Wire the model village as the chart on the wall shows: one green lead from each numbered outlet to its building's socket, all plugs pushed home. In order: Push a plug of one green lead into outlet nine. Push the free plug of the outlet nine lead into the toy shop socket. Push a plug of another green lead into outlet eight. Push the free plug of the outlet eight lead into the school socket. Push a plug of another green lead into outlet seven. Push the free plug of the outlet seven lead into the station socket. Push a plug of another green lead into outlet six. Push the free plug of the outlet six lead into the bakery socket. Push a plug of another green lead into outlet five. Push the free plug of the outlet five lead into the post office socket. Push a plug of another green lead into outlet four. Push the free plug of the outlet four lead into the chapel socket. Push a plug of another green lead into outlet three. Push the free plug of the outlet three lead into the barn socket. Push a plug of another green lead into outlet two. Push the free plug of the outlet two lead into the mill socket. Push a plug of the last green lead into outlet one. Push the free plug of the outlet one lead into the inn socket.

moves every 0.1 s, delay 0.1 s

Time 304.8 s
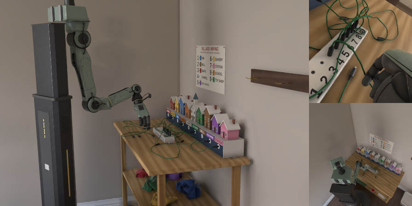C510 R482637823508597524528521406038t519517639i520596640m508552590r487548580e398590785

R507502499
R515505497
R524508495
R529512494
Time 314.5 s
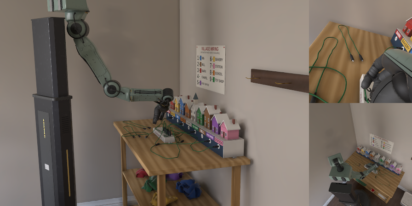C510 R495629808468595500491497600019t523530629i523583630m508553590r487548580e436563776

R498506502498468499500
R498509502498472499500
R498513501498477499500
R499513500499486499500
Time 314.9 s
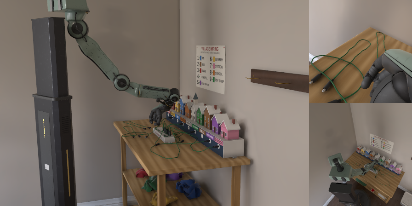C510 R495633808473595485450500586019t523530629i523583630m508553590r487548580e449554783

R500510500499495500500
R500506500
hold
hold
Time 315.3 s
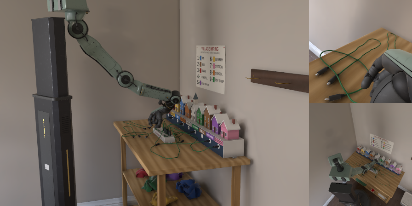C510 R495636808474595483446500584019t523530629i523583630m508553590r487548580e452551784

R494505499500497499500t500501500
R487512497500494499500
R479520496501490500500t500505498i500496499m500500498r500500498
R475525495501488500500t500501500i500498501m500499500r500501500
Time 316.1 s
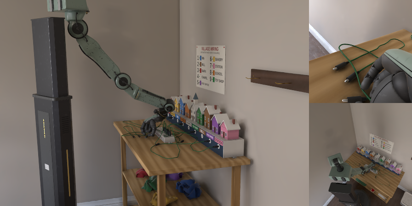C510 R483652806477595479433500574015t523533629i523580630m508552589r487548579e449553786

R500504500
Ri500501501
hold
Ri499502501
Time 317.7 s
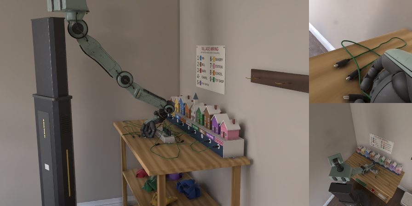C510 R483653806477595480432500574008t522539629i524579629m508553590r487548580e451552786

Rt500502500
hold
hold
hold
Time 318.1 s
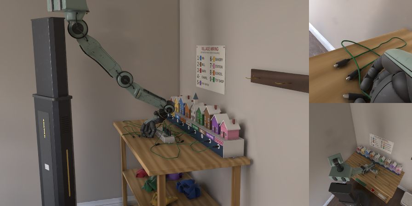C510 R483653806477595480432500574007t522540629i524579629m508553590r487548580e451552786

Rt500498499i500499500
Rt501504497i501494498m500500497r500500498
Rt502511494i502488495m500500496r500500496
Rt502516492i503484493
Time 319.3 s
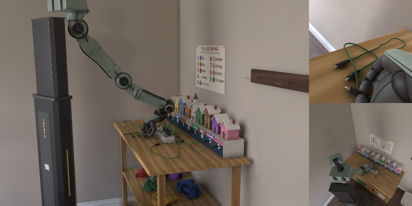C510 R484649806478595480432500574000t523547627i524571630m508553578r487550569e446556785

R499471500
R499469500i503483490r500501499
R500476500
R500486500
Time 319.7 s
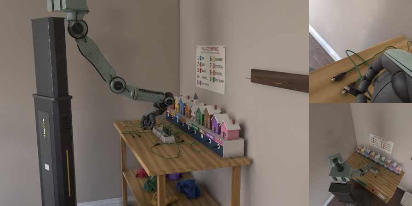C510 R483637806478596480432500574000t523547628i529571631m508554576r486551568e439561784

R500494500
hold
hold
hold
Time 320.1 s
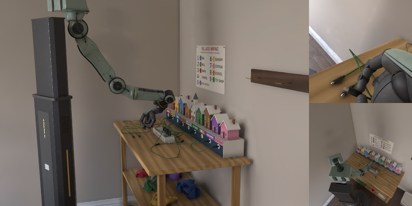C510 R483636806478595480432500574000t522547628i530570630m508554576r486551568e439561784

R500497500500505500500t504517490
R501494499500510500500
R502490499501518501500
R504487499501526502500
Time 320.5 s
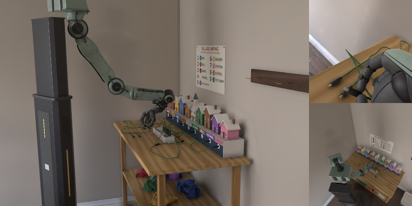C510 R484633806474595484445499584000t522547628i530570630m508554576r486551568e436563781

R503487498502530502500
R503487497502532501500
R502488497501532501500t505517489
R502489498501532502500
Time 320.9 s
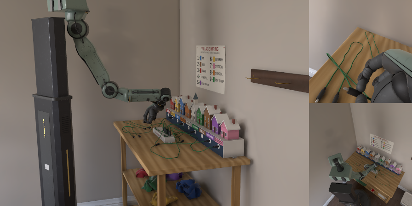C510 R485627806468595500490497599000t522547628i530570630m508554576r486551568e426568775

R502490499502532502500
R502490498502532501500
R502490498502532501500
R502490498502532501500
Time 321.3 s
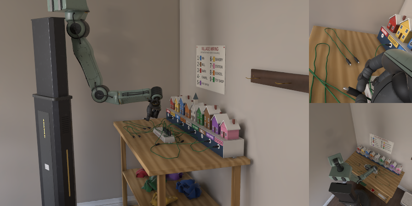C510 R486622806470594518538495592000t522547628i530570630m508554576r486551568e411573772

R502491499501532502500
R503492499501532502500
R504492499501532501500
R505493500501532501500t506518489i498483490
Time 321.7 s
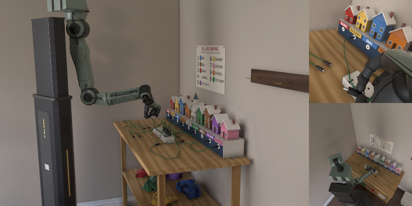C510 R488618806480592533578495563000t522547628i530570630m508554576r486551568e394576773

R507495500501532501500
R508497500501531501500
R508499501501530501500i504484491
R508500501501528501500
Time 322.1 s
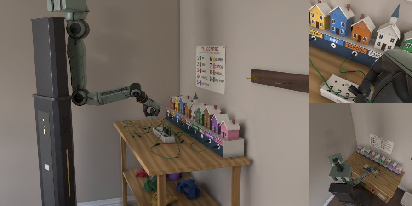C510 R492616806495591541598497519000t524548628i527571631m508554576r486551568e381577775

R508501501500526500500t504517489i501483490
R508502501500525500500t503518488i493483489
R508502501500524501500
R508503502500522501500t505518488i501483490
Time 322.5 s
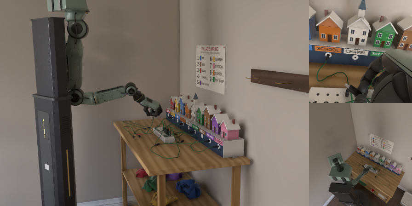C510 R496616806510591541598498481000t523547628i525570631m508554576r486551568e375576773

R508504502500521500500
R508505502500520500500
R507504501500515501500
R504503501500510501500i497483489
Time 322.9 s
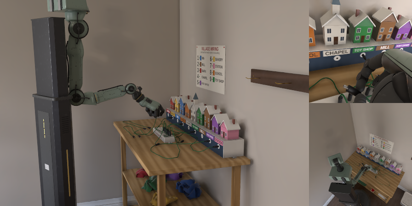C510 R500618807520591537589499454000t524547628i532570631m508554576r486551568e377576772

R502502501500505500500
hold
R500500500500500500500i503485491
Rt504515491i503488494m500501499r500501499
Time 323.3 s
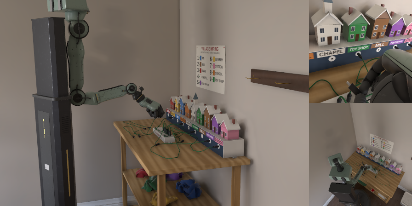C510 R501619807522590537586500450000t524547628i524570630m508554576r486551568e378577772

Rt503511494i501491496m500501498r500501498
Rt502507495i501494497m500501499
hold
R501499500m500500501r500500501
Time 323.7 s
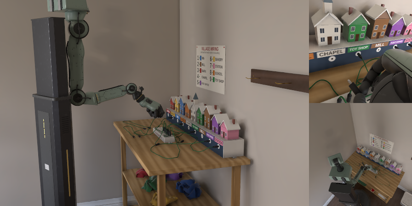C510 R501619807522590537587500450000t526547628i524571631m508555574r486552566e378577772

R504499500501501500500
R511497502502505502500
R521495505504508504500
R532494508507513506500t500509495i501493496
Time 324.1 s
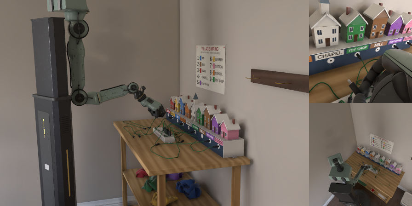C510 R506617808522590539583504444000t526547628i524570630m508555575r486552567e384577774

R541496510510520508500t499508496i501494497
R544499511512523510500t500510495i502492496
R543503510512524510500t500511493i502490495
R538511508511524510500t501513492i502488494
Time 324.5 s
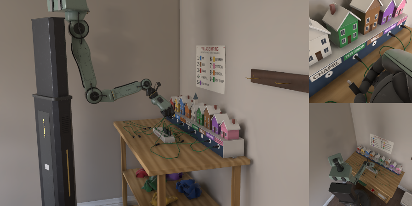C510 R525617812524585547558526423000t525547628i525571630m508555575r486552567e408574782

R533521508511523510500t501515491i502486493
R528529507511521509500t502517489i503484491
R522532505509518507500
R518533504507515506500t502518489i503483490
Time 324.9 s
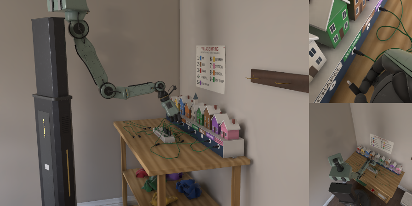C510 R538629815529580552527546415000t524547628i524570630m508555575r486552567e426567787

R516531504504510504500
R513526503
R508517502i496482490
R504509501500500500500
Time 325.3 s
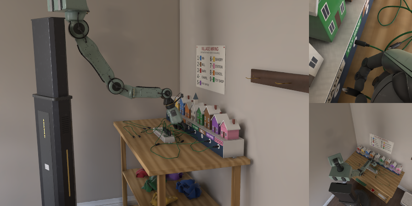C510 R544640817530579553518550415000t521548628i532569630m508555575r486552567e436562789

hold
Rt506519488i502483490
Rt505518488i503485491
Rt504514491i502489494r500500499
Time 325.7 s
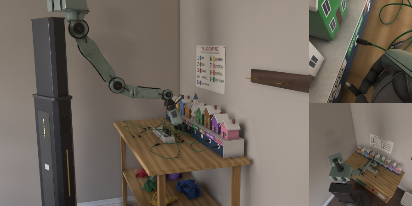C510 R544641817530579553517550415000t523547629i524569630m508555575r486552567e437561790

Rt502510494i501493497m500500499
Rt502509494i501494497
R501500500500497500500
R501500501500493501500m500500501r500500501
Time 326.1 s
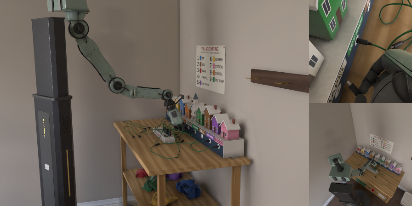C510 R544641817529579554519550416000t523547628i524570630m508555574r486552566e437561789

R501501501499489502500
R501501501499486502500
R502501501499485503500
R502500501499486503500
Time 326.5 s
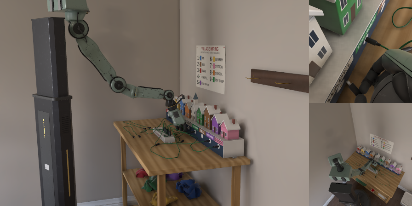C510 R544642818515581557533550420000t523547628i524570630m508555575r486552567e440559789

R502500503499490502500t501510494i501492496
R501501503t501509495i501493497
R502501503500499500500
R503501501
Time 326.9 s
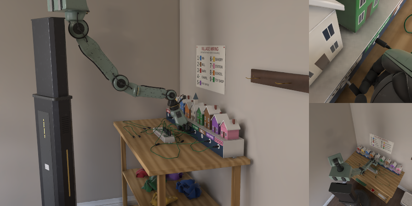C510 R545642819509581557540550423000t523547628i524570630m508555575r486552567e443557789

R505499501
R505497500
Rt503511494i502491496
Rt503513492i502489494m500499500
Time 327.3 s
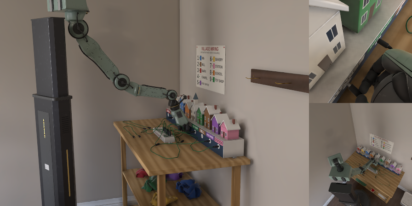C510 R546642819508582557540550423000t522547628i524570631m508555575r486552567e445556789

Rt503514491i502487493
Rt504516490i503486492
Rt504519487i503483490
R504497499
R506495499i502481490
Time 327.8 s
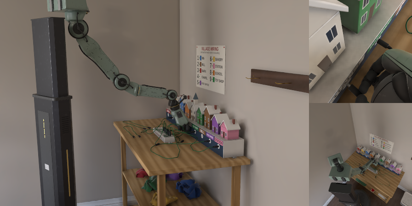C510 R545642818508582557539550423000t523548628i529571632m508554575r486552567e445556789

R508492501t503519488i498481489
R509492503
R509495503
R511494503
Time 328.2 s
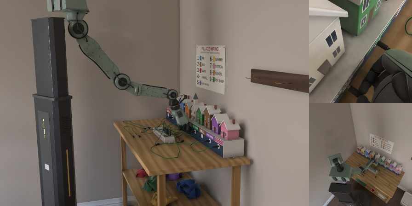C510 R546641818508582557539550423000t520547628i524570631m508554575r486552567e447555789

R513494504
R514494505
R511496504t506520488i504481488
hold
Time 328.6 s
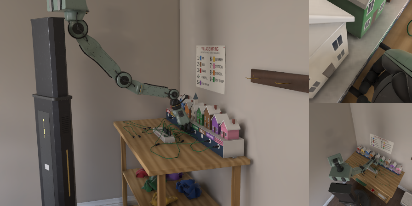C510 R548641819508582557539550423000t519547629i524570631m508554575r486552567e449553790

hold
R506496502t506519488
R501495501t505512493i502488492m500500503r500498502
R500496501t503494498i499503497m500498508r500497507
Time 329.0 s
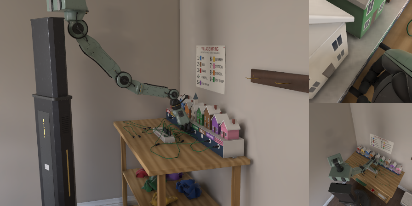C510 R548641819508582557539550423000t519547629i525570631m508554575r486552567e447554789

R501496501500499499500t502483500i498516499m500499508r500499508
Rt502478502i498518500m500500506r500498510
Rt501484502i498515501m500500507r500499506
R499498498t500491501i499505500m500500506r500499504
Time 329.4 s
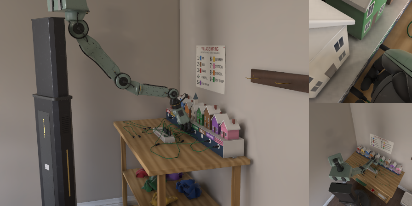C510 R548640819509582557540550423021t522530629i522585630m508553584r487549577e447555789

R497494496t500497499
R493485492i500499500
R488475489
R486463502498502499500
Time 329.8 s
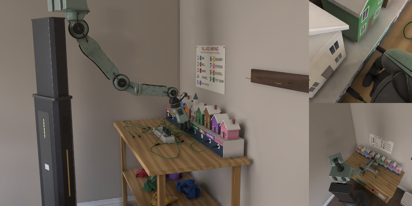C510 R546635816509582557540550423026t522525629i522588630m508553590r487549580e441559787

R484456520496503498500
R476463537494505498500
R466477547493506498500
R456488548492507497500
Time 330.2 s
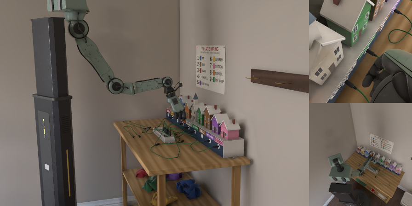C510 R537619826515585550536543417026t522525629i522588630m508553590r487549580e431564793

R449494544491508497500
R445499540490508497500
R444501538490509496500
R443506536490509496500
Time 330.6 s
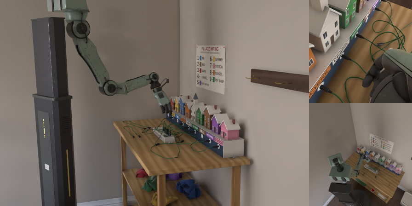C510 R515616844525590535527528408026t522525629i522587630m508553590r487549580e418567802

R442510534490508497500
R442516529490508497500
R442522524491508497500
R443530519491508497500
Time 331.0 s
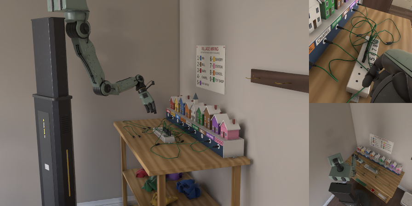C510 R491622857535592517516512402026t522525629i522587630m508553590r487549580e409567809

R446535515492507497500
R457537511494505498500
R469537507496503499500
R483527504498502500500
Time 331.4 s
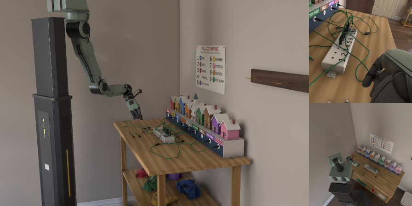C510 R470637863540591503507501400026t522525629i522587630m508553590r487549580e405565817

R494516501
R499506500
R500502499
hold
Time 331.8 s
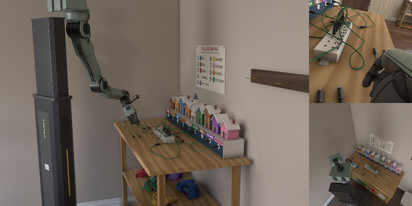C510 R467643863540591502505500400026t522525629i522587630m508553590r487549580e405564819

hold
R506502500500499499500
R513505499500499498500
R521508497501499496500
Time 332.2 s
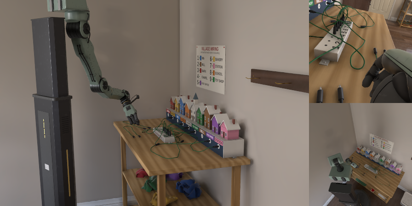C510 R469644863541591502506500400026t522525629i522587630m508553590r487549580e406564820

R526512496501498494500
R520515497
R510517499
R503512500
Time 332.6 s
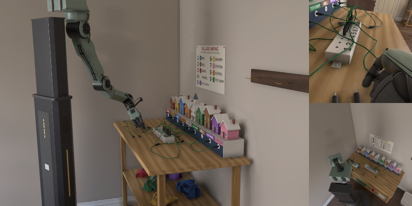C510 R479650862546589503508500400026t522525629i522587630m508553590r487549580e411560824

R500507500
R500503500
hold
hold
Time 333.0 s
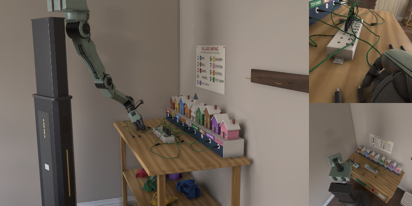C510 R479652862546589504508500400026t522525629i522587630m508553590r487549580e412559826

R500501500t500503500i500497500
R500502500t500507500i501494500
Rt500510500i501490500
Rt499511500i501489500
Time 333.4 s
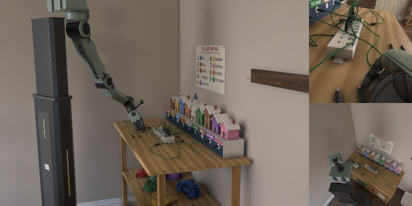C510 R479652862546589504508500400018t523530628i523581630m508553590r487549580e412559826

Rt499508500i500496500
Rt499505500i500496500
Rt499497500i500499500
Rt500498498i501492497m500500498r500500498
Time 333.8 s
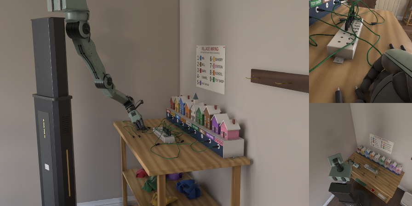C510 R479652862546589504508500400009t523537628i523576631m508553590r487549580e412559826

Rt501506496i503486493m500500496r500500496
Rt501514494i503483491
Rt501516494i503486493m500500496r500500496
Rt501511497i502491498m500500496r500500497
